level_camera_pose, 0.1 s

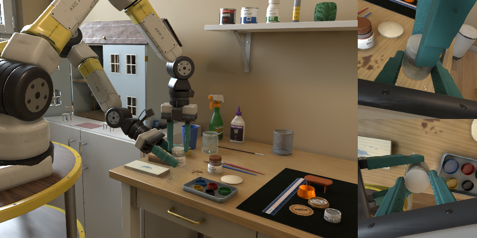R 4 320 1034, 0 100 0, 97 0 -23, 42. L 2 366 1034, 80 46 -38, -42 0 -91, 49. Camera 439, 0 21 98, 100 -2 0
R501580509500600500597500477042 L501591509580546462458500409049

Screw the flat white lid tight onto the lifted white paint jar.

R501580509500600500597500476053 L501591509581547465461500408039
